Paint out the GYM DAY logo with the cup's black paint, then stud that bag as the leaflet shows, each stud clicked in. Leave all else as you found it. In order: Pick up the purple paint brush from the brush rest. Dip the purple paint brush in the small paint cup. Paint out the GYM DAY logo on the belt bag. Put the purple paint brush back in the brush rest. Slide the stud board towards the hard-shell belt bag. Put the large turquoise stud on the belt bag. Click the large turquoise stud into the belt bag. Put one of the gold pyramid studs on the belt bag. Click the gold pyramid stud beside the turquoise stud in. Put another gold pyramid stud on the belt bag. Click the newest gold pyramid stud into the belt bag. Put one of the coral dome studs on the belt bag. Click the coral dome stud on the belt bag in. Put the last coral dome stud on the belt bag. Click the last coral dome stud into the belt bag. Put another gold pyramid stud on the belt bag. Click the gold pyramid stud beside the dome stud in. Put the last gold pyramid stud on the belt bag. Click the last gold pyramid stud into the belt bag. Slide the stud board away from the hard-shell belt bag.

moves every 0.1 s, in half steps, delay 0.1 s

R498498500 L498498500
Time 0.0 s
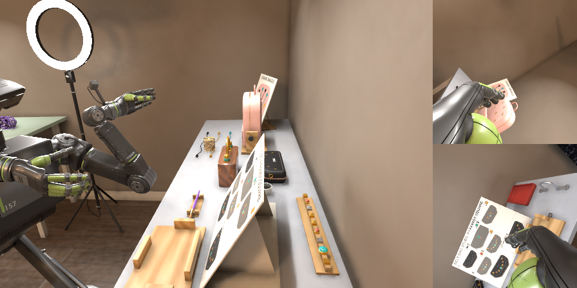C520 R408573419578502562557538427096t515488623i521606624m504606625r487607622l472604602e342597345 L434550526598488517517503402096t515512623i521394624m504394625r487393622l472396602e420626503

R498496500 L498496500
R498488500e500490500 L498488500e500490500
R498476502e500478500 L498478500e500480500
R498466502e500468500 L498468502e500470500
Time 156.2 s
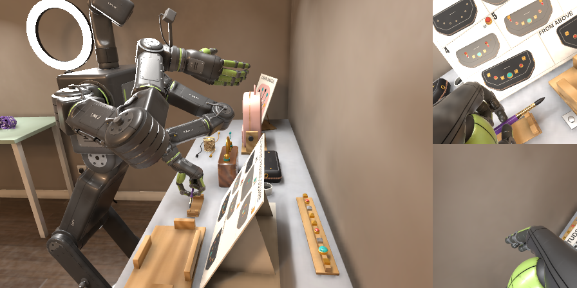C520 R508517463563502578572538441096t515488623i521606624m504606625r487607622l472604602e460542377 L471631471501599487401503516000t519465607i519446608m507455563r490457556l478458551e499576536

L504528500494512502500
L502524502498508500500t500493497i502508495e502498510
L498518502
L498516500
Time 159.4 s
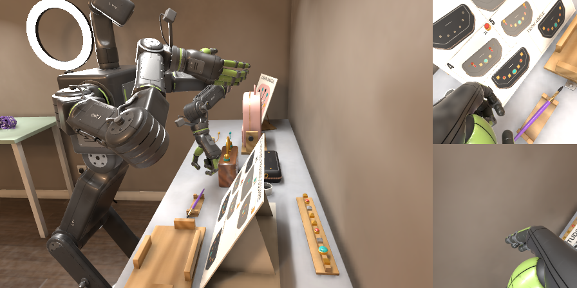C520 R508517464563502578572538441096t515488623i521606624m504606625r487607622l472604602e460542377 L480613490465594502425471560013t518473606i518434608m507456574r490460566l479461560e499542579

L519454568500526512500e449452577
L517456574498522508500
L513458582498518502500
L511460588496516498500
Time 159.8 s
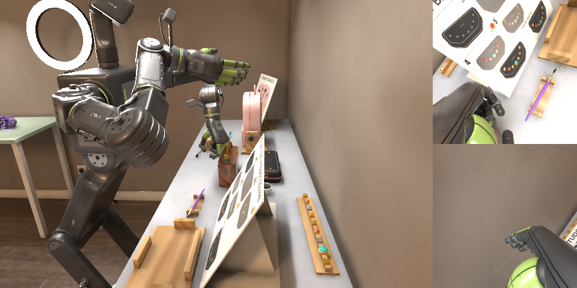C520 R508517464563502578572538441096t515488623i521606624m504606625r487607622l472604602e460542377 L485603505459591508439466572013t518473606i518434608m507456574r490460566l479461560e485535597

L509460592494514494500
L507462596492512492500
L507462600492510490500
L507464600492508488500
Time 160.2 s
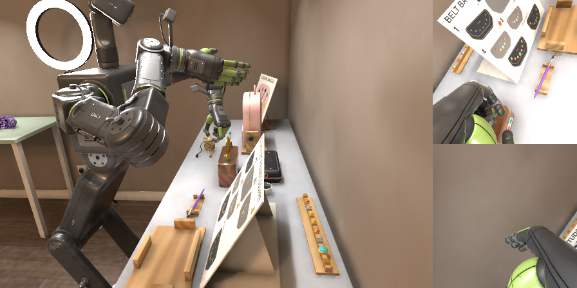C520 R508517464563502578572538441096t515488623i521606624m504606625r487607622l472604602e460542377 L488595526464593507444473579013t518473606i518434608m507456574r490460566l479461560e460537614

L507464598490508488500
L509466598492510488500
L511474598494510486500e412530511
L513484598496508484500e422532505
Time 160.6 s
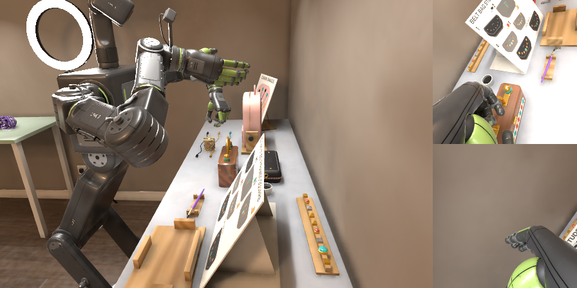C520 R508517464563502578572538441096t515488623i521606624m504606625r487607622l472604602e460542377 L490588548473596502447484583013t518473606i518434608m507456574r490460566l479461560e436543621

L515494596498508482500e434528501
L519504596500508480500e448522497
L521514596502506478500
L521522592504504478500
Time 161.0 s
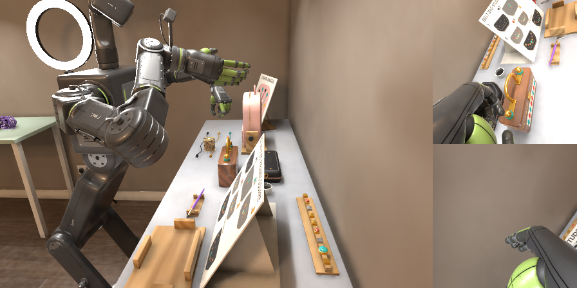C520 R508517464563502578572538441096t515488623i521606624m504606625r487607622l472604602e460542377 L495588569487599500450493587013t518473606i518434608m507456574r490460566l479461560e423549620

L519524582504504480500
L519520570504504480500
L515514552504504484500e486514496
L508508534502502490500
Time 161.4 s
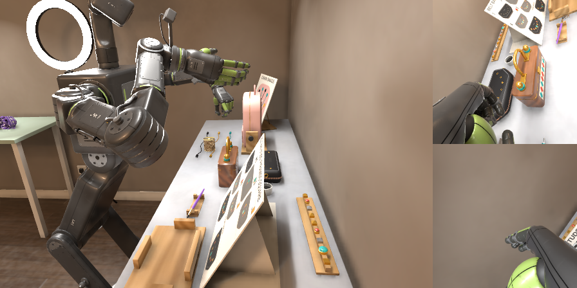C520 R508517464563502578572538441096t515488623i521606624m504606625r487607622l472604602e460542376 L501593586502600502452499588013t518473606i518434608m507456574r490460566l479461560e418552619

L504504516
L500500504
hold
hold
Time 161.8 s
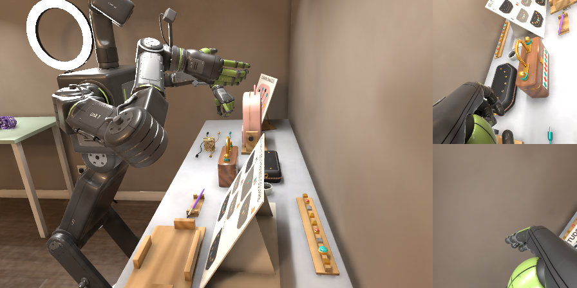C520 R508517464563502578572538441096t515488623i521606624m504606625r487607622l472604602e460542376 L502594590504600502453500588013t518473606i518434608m507456574r490460566l479461560e417552619

hold
hold
L498498494
hold
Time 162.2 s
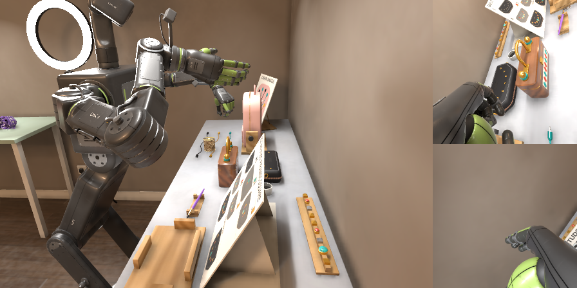C520 R508517464563502578572538441096t515488623i521606624m504606625r487607622l472604602e460542376 L502594590504600502453500588013t518473606i518434608m507456574r490460566l479461560e417552619

hold
L498496498
hold
B500500499
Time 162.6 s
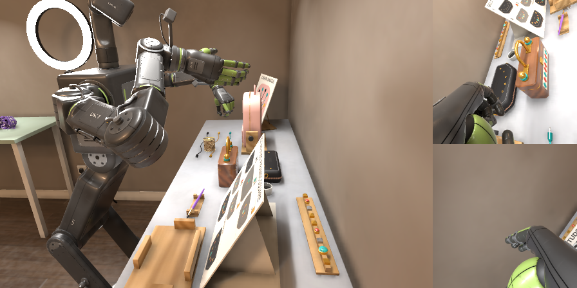C520 R508517464563502578572538441096t515488623i521606624m504606625r487607622l472604602e460542376 L502594589504600502453500588013t518473606i518434608m507456574r490460566l479461560e417552619

B502497493
B506492480
B509486465
B512481452
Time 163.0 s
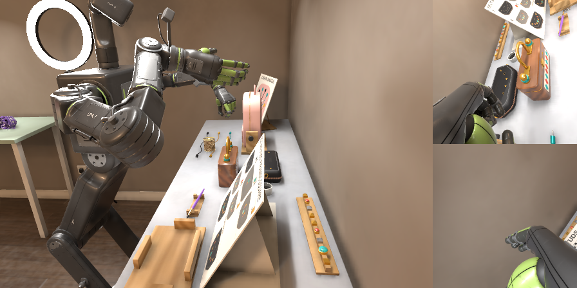C520 R507517459566502575569537438096t515488623i521606624m504606625r487607622l472604602e455542370 L506594584505600502457501590013t518473606i518434608m507456574r490460566l479461560e426552615

L502496492502500500500 B515476442
B517473435
B518471430
B518470427
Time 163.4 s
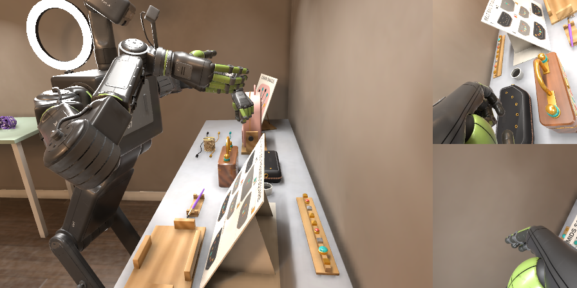C520 R504517428578502562557538427096t515488623i521606624m504606625r487607622l472604602e435542350 L526594551505600502474500596013t518473606i518434608m507456574r490460566l479461560e454552596

B517471428
B516473433
B515476441
B513480450
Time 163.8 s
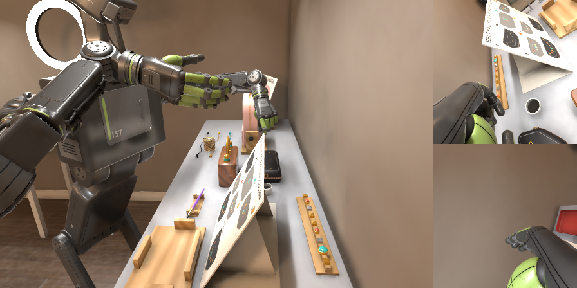C520 R493517395590502544540538417096t515488623i521606624m504606625r487607622l472604602e410542334 L540594511505600501495500600013t518473606i518434608m507456574r490460566l479461560e478552571

B510485462
B506491476
B502496490
hold
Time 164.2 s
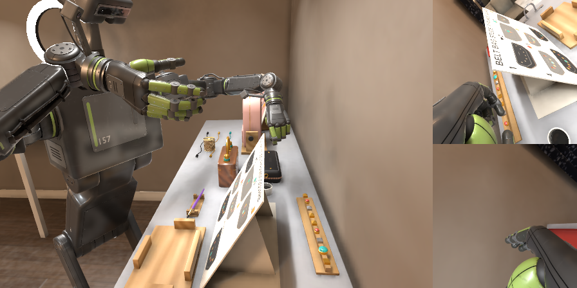C520 R485518380594502535532538413096t515488623i521606624m504606625r487607622l472604602e400542330 L544594491505600500505499600013t518473606i518434608m507456574r490460566l479461560e487552560

hold
hold
hold
hold
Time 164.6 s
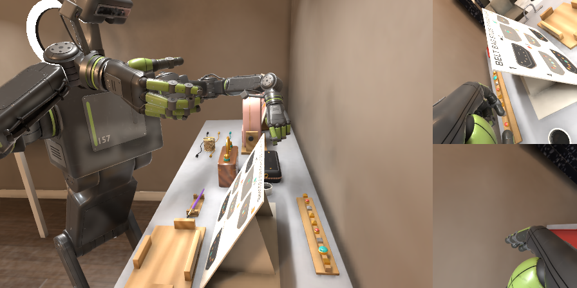C520 R485517381594502535532538413096t515488623i521606624m504606625r487607622l472604602e400542330 L544594492505600500505500600013t518473606i518434608m507456574r490460566l479461560e487552560

hold
hold
hold
hold
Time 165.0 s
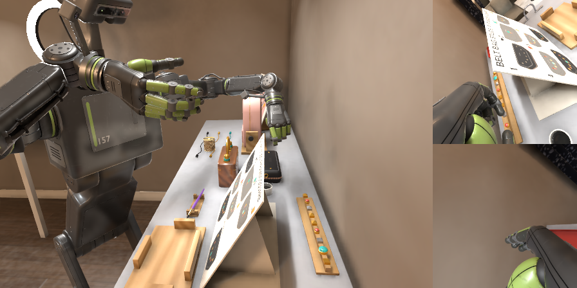C520 R485517381594502535532538413096t515488623i521606624m504606625r487607622l472604602e400542330 L544594491505600500505500600013t518473606i518434608m507456574r490460566l479461560e487552560

Lt500502504i499496506
Lt500512514i497484515
Lt499527518i497470516
Lt499533511i499468507
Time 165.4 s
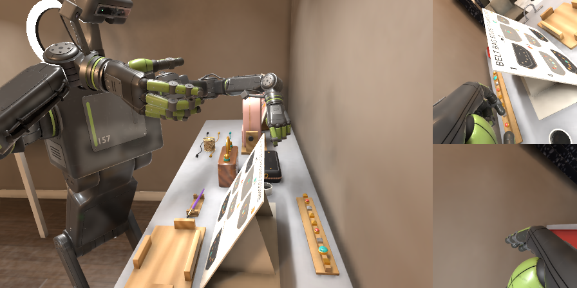C520 R485517381594502535532538413096t515488623i521606624m504606625r487607622l472604602e400542330 L544594492505600500505500600027t518480617i515422621m507456574r490460566l479461560e487552560

Lt499526502i501480500
Lt498513498
Lt498505499
hold
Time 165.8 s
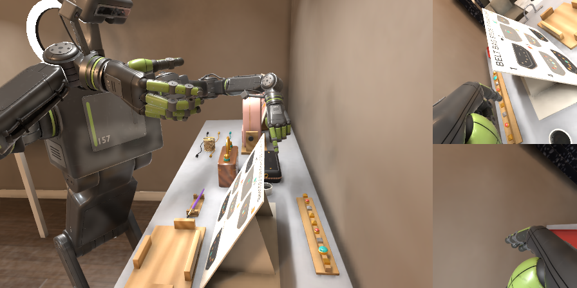C520 R485517381594502535532538413096t515488623i521606624m504606625r487607622l472604602e400542330 L544594492505600500505500600071t516511623i515395624m507456574r490460566l479461560e487552560

hold
L508512496500502498500t500488501i500506501
L522530494i500511501
L536548492500504496500t500486501i500515501
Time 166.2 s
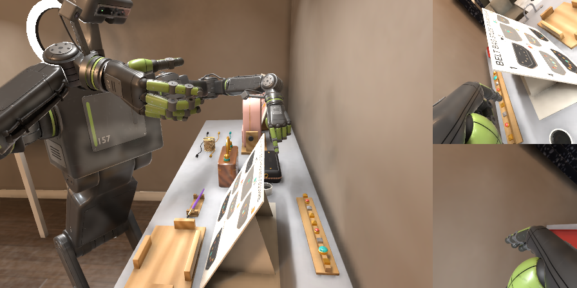C520 R485517381594502535532538413096t515488623i521606624m504606625r487607622l472604602e400542330 L546596491506600500506500600062t515505624i515399625m507456574r490460566l479461560e489551560

L546560487500506494500t500488500i500513500
L550568483500506494500t500488500i500513500
L552570479500506494500t500488500i500512500
L548564469500504492500t500489500i500511500
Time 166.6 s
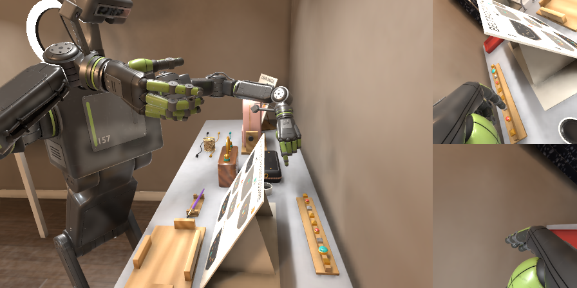C520 R485517381594502535531538413096t515488623i521606624m504606625r487607622l472604602e400542330 L556610488508600499510500599038t515490624i515417625m507456574r490460566l479461560e500548554

L539554457500504492500t500497500i500504500
L529544442t500499500i500503500
L521534426t500498500
L513528412t500501500i500501500
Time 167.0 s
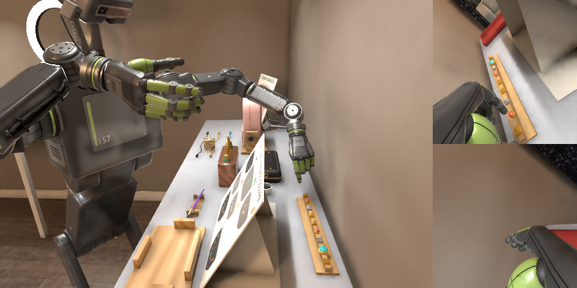C520 R485517381594502535531538413096t515488623i521606624m504606625r487607622l472604602e400542330 L564621480511599499513499599028t515484625i515424625m507456574r490460566l479461560e510543546

L505522404t500495499i500506499m500500499r500500499l500500499
L499516402t500499500i499500500m499500500r500500501l500499500
L495510402t500494499i500504499r500500499
L493506400t500499500i500498500m500500501r500500501l500500501
